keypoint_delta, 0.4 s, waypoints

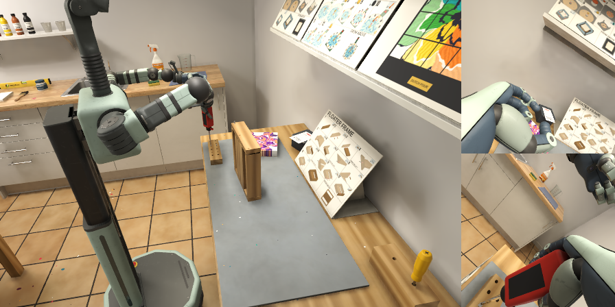R -170 599 1342, -4 99 15, -13 -15 98, 25, tips -17 18 96, 17 51 103, 6 60 105, -12 60 102. L -178 445 1442, 63 15 -76, -76 -6 -64, 11, tips 14 -23 90, 14 -56 92, 5 -36 62, -8 -34 55. Base. Camera 816, -3 53 85, 100 7 0

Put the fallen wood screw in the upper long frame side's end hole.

R500460500498498515502502485t525546482i500479489m498485494r502491498 L499499499497500497504501503t500501501i500500500m500500500r500500500 B500500500
